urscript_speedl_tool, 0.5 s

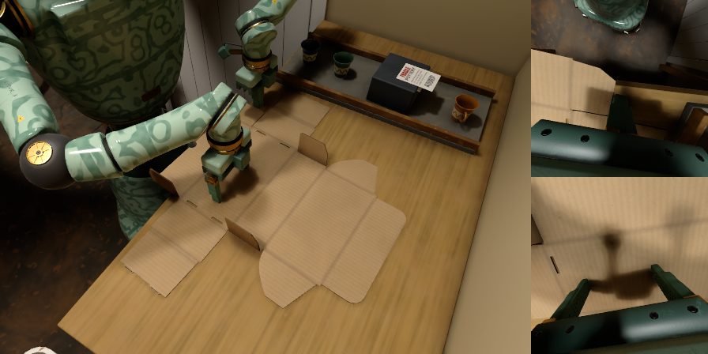R -76 655 473, 0 100 0, 51 0 86, 99. L -19 657 725, 1 100 0, 58 -1 81, 0. Base. Camera 669, 0 81 59, 100 0 0

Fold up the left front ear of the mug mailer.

speedl(in_tool([0.000, 0.000, 0.000, 0.00, 0.00, 0.00]), a=5) # right
rq_move(23) # right
speedl(in_tool([0.002, -0.028, -0.062, 0.00, 0.00, 0.00]), a=5) # left
rq_move(255) # left
set_base([0.000, 0.000, 0.000])
